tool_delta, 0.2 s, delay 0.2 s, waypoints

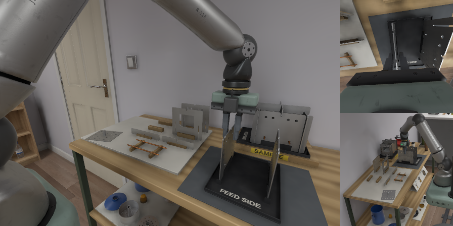R 172 189 405, 0 100 0, 83 0 -56, 17. Base. Camera 304, -1 29 96, 100 2 0

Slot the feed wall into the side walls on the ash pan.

R501499473499500500503 B500499500
